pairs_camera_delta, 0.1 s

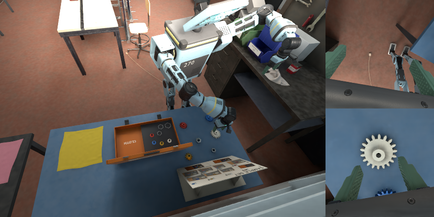R 420 157 1104, -6 58 81, -97 16 -18, 61. L 772 -276 1061, -5 58 81, -88 36 -31, 110. Base. Camera 1041, 5 -58 -81

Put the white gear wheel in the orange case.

R: position x=+0 y=+15 z=+16 grip=-10 | L: position x=+0 y=+0 z=+0 | base forward=+0 left=+0 turn_left=+0.0
